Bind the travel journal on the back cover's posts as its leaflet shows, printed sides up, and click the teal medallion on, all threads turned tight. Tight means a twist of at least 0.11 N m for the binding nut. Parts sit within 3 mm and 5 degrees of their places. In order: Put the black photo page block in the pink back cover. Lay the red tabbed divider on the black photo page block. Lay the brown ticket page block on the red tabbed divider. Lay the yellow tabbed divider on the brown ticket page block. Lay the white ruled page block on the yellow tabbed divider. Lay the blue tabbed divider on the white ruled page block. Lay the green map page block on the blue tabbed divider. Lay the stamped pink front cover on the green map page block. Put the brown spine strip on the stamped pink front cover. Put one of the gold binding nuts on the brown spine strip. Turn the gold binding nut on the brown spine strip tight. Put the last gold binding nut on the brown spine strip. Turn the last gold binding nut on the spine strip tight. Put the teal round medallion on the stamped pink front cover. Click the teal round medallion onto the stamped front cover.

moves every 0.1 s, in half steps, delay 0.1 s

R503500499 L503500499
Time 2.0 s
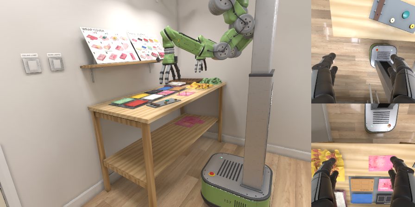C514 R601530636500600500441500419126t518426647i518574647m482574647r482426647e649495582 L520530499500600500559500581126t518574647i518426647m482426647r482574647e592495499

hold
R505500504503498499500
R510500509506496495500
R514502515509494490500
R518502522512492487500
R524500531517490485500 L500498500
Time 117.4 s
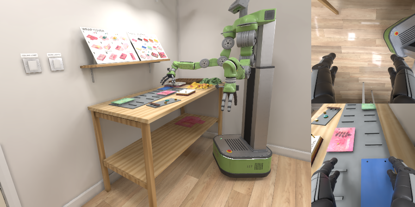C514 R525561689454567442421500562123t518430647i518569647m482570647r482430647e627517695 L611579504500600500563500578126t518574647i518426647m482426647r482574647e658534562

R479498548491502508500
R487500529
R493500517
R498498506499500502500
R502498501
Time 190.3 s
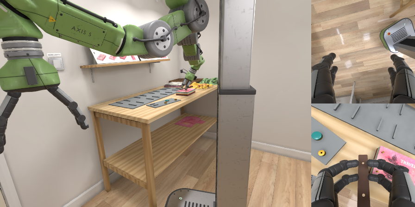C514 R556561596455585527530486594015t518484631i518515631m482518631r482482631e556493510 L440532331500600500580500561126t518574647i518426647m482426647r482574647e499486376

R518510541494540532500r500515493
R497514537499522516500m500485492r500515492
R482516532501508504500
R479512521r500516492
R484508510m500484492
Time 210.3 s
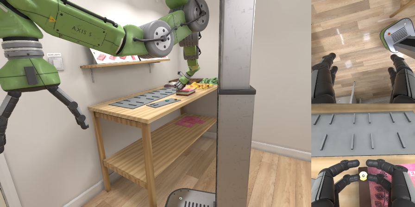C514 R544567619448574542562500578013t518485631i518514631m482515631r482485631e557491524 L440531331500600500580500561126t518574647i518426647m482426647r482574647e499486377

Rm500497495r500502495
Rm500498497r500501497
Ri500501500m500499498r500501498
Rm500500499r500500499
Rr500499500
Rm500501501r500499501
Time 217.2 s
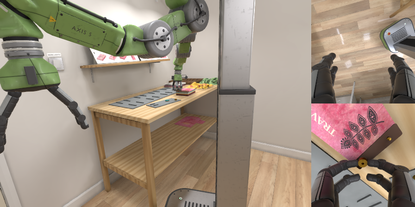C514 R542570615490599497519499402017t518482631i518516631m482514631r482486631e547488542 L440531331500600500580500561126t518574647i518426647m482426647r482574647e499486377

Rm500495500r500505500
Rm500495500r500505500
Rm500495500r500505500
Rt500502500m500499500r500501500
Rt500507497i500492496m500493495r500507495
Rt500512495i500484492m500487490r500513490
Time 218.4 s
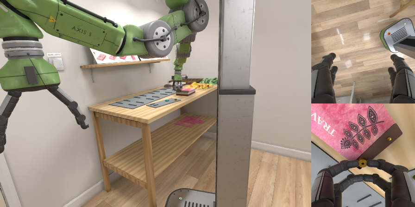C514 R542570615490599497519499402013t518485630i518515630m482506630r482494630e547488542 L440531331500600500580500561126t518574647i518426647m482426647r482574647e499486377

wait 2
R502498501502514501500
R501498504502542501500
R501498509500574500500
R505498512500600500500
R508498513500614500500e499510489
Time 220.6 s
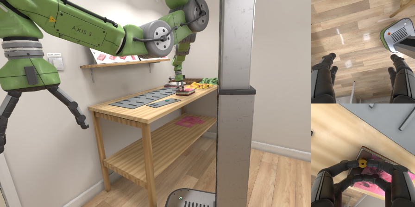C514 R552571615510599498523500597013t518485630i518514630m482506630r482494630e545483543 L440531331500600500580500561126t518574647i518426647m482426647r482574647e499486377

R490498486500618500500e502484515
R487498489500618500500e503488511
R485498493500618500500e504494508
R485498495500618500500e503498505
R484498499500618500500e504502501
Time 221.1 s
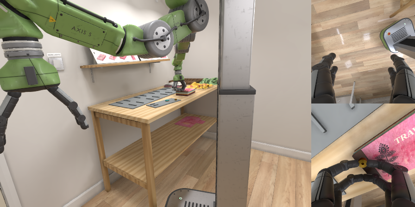C514 R548571611503599490597500525013t518485630i518514630m482506630r482494630e546480546 L439532331500600500580500561126t518574647i518426647m482426647r482574647e499486377

R485498502500618500500e504500499
R488498505500608500500e504498499
R492498506500590500500i500480489e504496501
R497498503499560502500e503496499
R500498500500528500500
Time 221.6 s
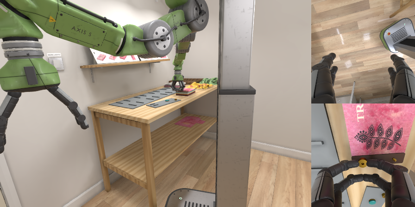C514 R543571613493599492573499432013t518485630i518514630m482506630r482494630e546480546 L439532331500600500579500561126t518574647i518426647m482426647r482574647e499486377

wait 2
Rt500510494i500484492m500486491r500514491
Rt500504498i500494497m500495497r500505497
Rt500499500i500500501m500501500r500499500
Rt500499500i500501500
Rt500498500i500501500m500502500r500498500
Ri500502500m500502500r500498500
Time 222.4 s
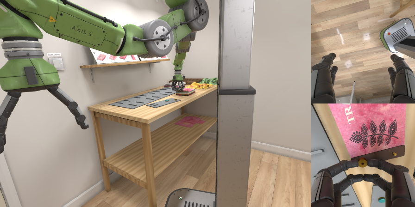C514 R543570613493599493564499423017t518483631i518516631m482507630r482493630e547479546 L439532331500600500580500561126t518574647i518426647m482426647r482574647e499486377

Rt500495500i500506500m500507500r500493500
Rt500493500i500508499m500512500r500488500
Rt500493500i500509499
Ri500505500
Rt500497501i500499500
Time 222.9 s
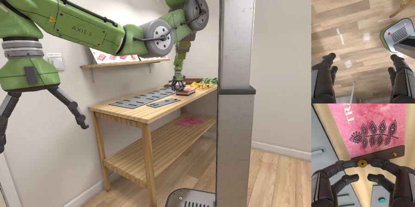C514 R543571613493599493564499423032t518476630i518524630m482518630r482482630e547479546 L440531331500600500580500561126t518574647i518426647m482426647r482574647e499486377

Ri500496501m500502501
Rt500499501
Rt500500501
Rt500503500i500499500m500499500r500501500
Rt500506499i500496498m500495498r500505499
Rt500508497i500492496m500491495r500509496
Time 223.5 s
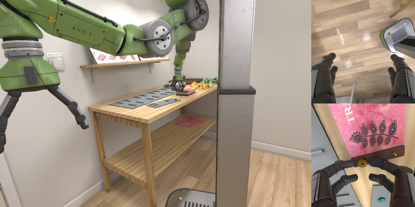C514 R543570613492599493564499423030t518475631i518521631m482520631r482480630e547479546 L440531331500600500580500561126t518574647i518426647m482426647r482574647e499486377

Rt500508497i500490496m500490495r500509496
Rt500500501i500503502m500504502r500496502
R501496498
R501494498502496501500t500496502i500507503
R504494495500472500500t500498501i500503501
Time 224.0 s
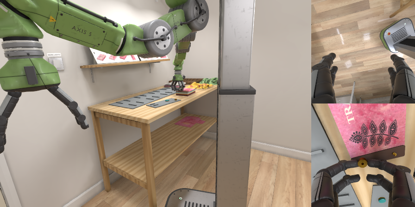C514 R543571613492599493564499423021t518481630i518518630m482517630r482483630e547479546 L440531331500600500580500561126t518574647i518426647m482426647r482574647e499486377

R509494492500444500500i500501500
R513496492499418502500i500499500r500499500
R515500492499400502500t500501500
R516498495500392500500
R516498497500388500500
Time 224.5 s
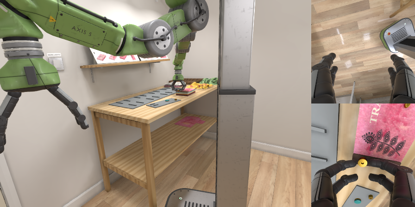C514 R546570612497599490596500470025t518479631i518521631m482520631r482480631e546480546 L440531331500600500580500561126t518574647i518426647m482426647r482574647e499486377

R516498501502388501500
R516498503502390501500e495522488
R515498505500390500500e495520488
R514498509500390500500e497518489
R511498512500390500500
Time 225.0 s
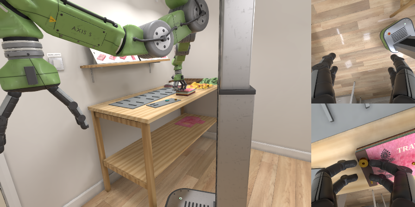C514 R550570612507599492574500567024t518480631i518520631m482520631r482480631e545484544 L440531331500600500580500561126t518574647i518426647m482426647r482574647e499486377

R508500513500388500500
R503498516502390501500
R502498515502390501500
R498498512500388500500
R494498513500388500500
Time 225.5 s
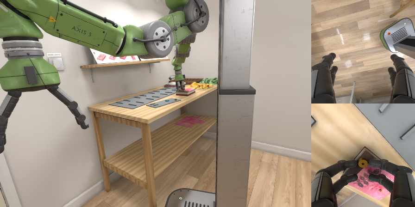C514 R551570617510599502481500598024t518480631i518520631m482520631r482480631e545488541 L440531331500600500580500561126t518574647i518426647m482426647r482574647e499487377

R490498512502390501500
R489498509502390501500
R488498505500390500500
R486498504500390500500
R485498500502388501500
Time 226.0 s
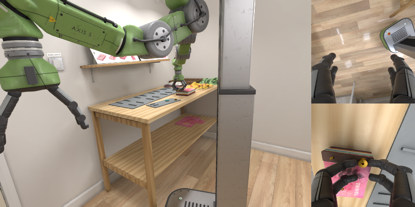C514 R548570620503599510406500534024t518480631i518520631m482520631r482480631e546491539 L440531331500600500580500561126t518574647i518426647m482426647r482574647e499487377

R484498497502388501500
R485498493500390500500
R487498489500390500500
R490498486500388500500
R492498487500390500500
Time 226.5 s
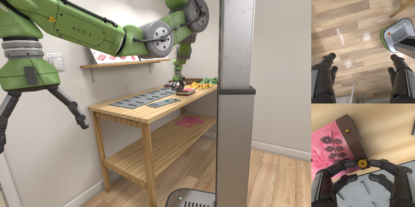C514 R544570619493599508422500437024t518480631i518520631m482520631r482480631e546491539 L440531331500600500580500561126t518574647i518426647m482426647r482574647e499487377

R495498484500390500500
R498498480500392500500
R501498484499408502500
R502502486499428502500
R502502492500460500500
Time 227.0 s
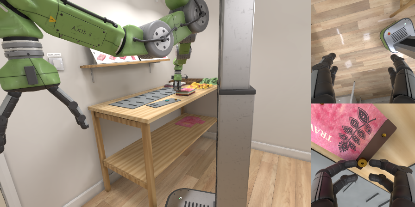C514 R542570615490599499509499400024t518480631i518520631m482520631r482480631e547490541 L440531331500600500580500561126t518574647i518426647m482426647r482574647e499487377

R501500496500486500500
hold
hold
hold
R500500500t500505500i500495500m500495500r500505500
R498500499
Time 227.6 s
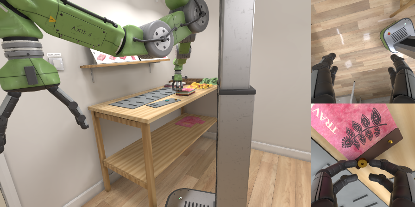C514 R542570615490599496527499404024t518480631i518520631m482520631r482480631e547489542 L440531331500600500580500561126t518574647i518426647m482426647r482574647e499487377

Ri500495500m500495500r500505500
Rt500498500i500499500m500495500r500505500
Rm500495500r500505500
Rm500495500r500505500
Rm500495500r500505500
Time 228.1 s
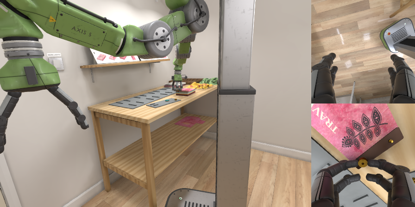C514 R542571615490599497527499404018t518482630i518516631m482513631r482487631e547489542 L440531331500600500580500561126t518574647i518426647m482426647r482574647e499487377

R501500498502504501500i500501500m500495500r500505500
R501500503502528501500m500495500r500505500
R500500506500556500500t500502500i500499500m500499499r500501499
R501500511500582500500t500507497i500491496m500493495r500507495
R504500514500600500500t500512494i500483491m500485489r500515489
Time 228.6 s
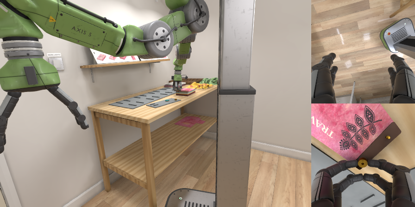C514 R542571616490599499506500400019t518482630i518517630m482507631r482493631e547490541 L440531331500600500580500561126t518574647i518426647m482426647r482574647e499487377

R508498513500608500500t500515493i500479488m500481487r500519487
R511498512500610500500t500513493
R514498509500612500500t500513493
R515498507500612500500
R516498503502610501500t500507498i500489495m500479487r500521487
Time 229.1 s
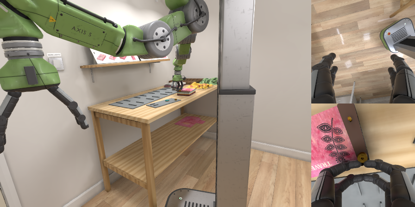C514 R544571620494599508420500440000t518493626i518505625m482506630r482494630e546490540 L439531331500600500580500561126t518574647i518426647m482426647r482574647e499487377

R516496503502610501500t500507498
R515498498500598500500t500500505i500501505m500499501r500502501
R509498497500554500500t500501504i500500504
R501500496500516500500t500502502m500499499r500502499
Rt500503498i500496497m500492495r500508495
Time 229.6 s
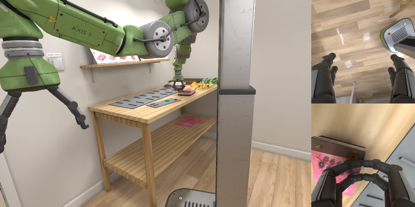C514 R548571621502599510402500520000t518493630i518506630m482506632r482494632e546490539 L440531331500600500580500561126t518574647i518426647m482426647r482574647e499487377

Rt500508495i500488492m500485490r500515490
R501498498t500512491i500481486m500479484r500521484
hold
Ri500483487r500520484
Rt500510492i500484488m500480484
Rt500509492i500485488r500519484
Rt500506494i500488490m500484487r500516487
Rt500497498i500500496m500497493r500503493
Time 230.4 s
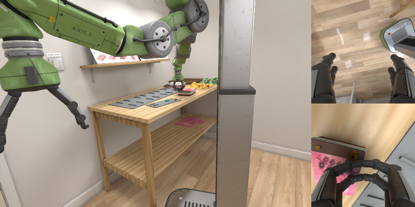C514 R548571621502599510402500521000t518494629i518504629m482506631r482495631e546489540 L440531331500600500580500561126t518574647i518426647m482426647r482574647e499487377

Rt500486502i500514501m500512499r500488499
Rt500483504i500520503m500518501r500482501
Ri500517504m500516503
Rt500492502i500509502r500491502
Rt500496501i500502500m500502500
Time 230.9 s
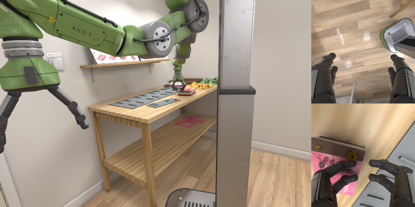C514 R548570621502599510402500521028t518478631i518522630m482521630r482479630e546489540 L440531331500600500580500561126t518574647i518426647m482426647r482574647e499487377

R503498499t500501500r500501500
Rt500503499i500499500m500499500
hold
Rt500502499m500499500
Ri500499500
R501494498
R501492498t500501500i500499500m500499500r500501500
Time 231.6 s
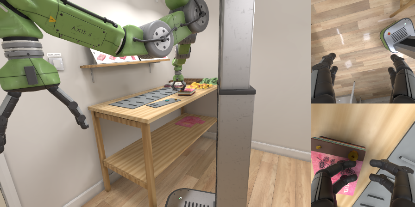C514 R548570621502599510402500521027t518479631i518521630m482521630r482479631e546489540 L440531331500600500580500561126t518574647i518426647m482426647r482574647e499487377

R501488498
R501484498
R501480496
R501480496
R503484499
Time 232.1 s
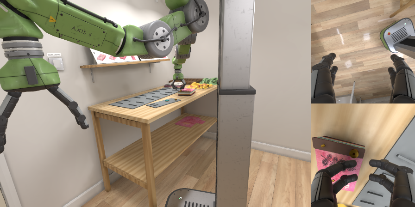C514 R548567621502599510402500521025t518479631i518521630m482521630r482480631e546489539 L440531331500600500580500561126t518574647i518426647m482426647r482574647e499487377

R502488501
R503492499
hold
hold
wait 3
R497498495500474500500
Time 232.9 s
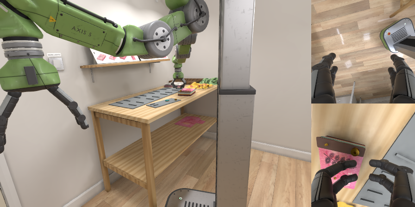C514 R548565621502599510402500521025t518479631i518521630m482520630r482480631e546489538 L440531331500600500580500561126t518574647i518426647m482426647r482574647e499487377

R496500492500444500500
R495500488500418500500
R495500484500402500500
R496500480501394503500
R497500476499392502500
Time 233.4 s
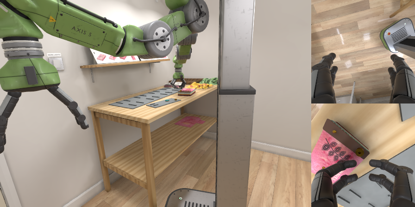C514 R546565619497599510406500466025t518479631i518521630m482520630r482480631e547491536 L440531331500600500580500561126t518574647i518426647m482426647r482574647e499487377

R498500474500390500500
R500500475500394500500
R503500476500410500500
R504498480500430500500
R502498488500460500500
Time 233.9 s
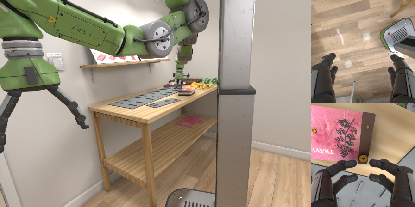C514 R546566612490599503474500404025t518479631i518521630m482520630r482480631e548493534 L440531331500600500580500561126t518574647i518426647m482426647r482574647e499487377

R502498494500486500500
hold
hold
hold
R500504500
R500508500
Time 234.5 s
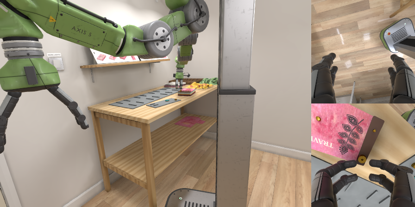C514 R546566611490599501491500400025t518479631i518521630m482520630r482480631e548493534 L440531331500600500580500561126t518574647i518426647m482426647r482574647e499487377

R501510498
R501510498
R501510498
R501510498
R501508498
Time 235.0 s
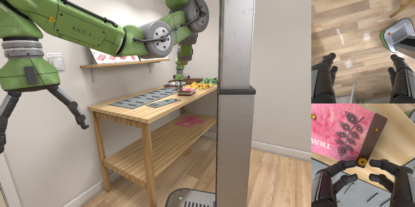C514 R546569611490599500491500400025t518479631i518521630m482520630r482480631e548493535 L440531331500600500580500561126t518574647i518426647m482426647r482574647e499487377

R503504499
hold
R501500498
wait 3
Rt500504500i500495500m500495500r500505500
R501500498
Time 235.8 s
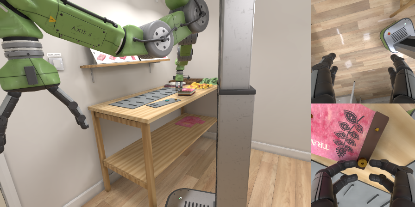C514 R545570611490599501491500400025t518479631i518521630m482520630r482480631e548494535 L440531331500600500580500561126t518574647i518426647m482426647r482574647e499487377

Rt500504500i500495500m500495500r500505500
Rt500498500i500495500m500495500r500505500
Ri500501500m500495500r500505500
Ri500501500m500495500r500505500
Rm500495500r500505500
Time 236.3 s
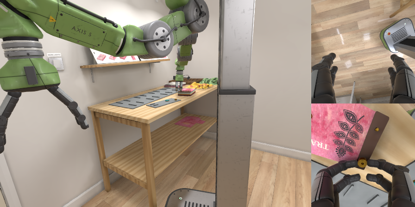C514 R545570611490599501491500400019t518481631i518516631m482513630r482487631e548494535 L440531331500600500580500561126t518574647i518426647m482426647r482574647e499487377

R500498500500504500500m500495500r500505500
R501498503500528500500m500495500r500505500
R504498508500556500500m500495500r500505500
R507498511500584500500t500508497i500492496m500494496r500507495
R509498511502602501500t500513494i500484492m500487490r500514490
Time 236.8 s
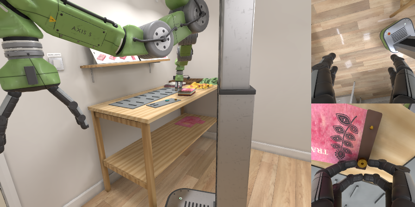C514 R546571612490599502471500404021t518480631i518517631m482507631r482493631e548493535 L440531331500600500580500561126t518574647i518426647m482426647r482574647e499487377

R512500510502610501500t500516492i500479487m500481485r500519485
R512498508500612500500i500480489m500482487r500518487
R515498507500612500500
R516498503500612500500t501514492
R517498499500612500500i500480488e497502497
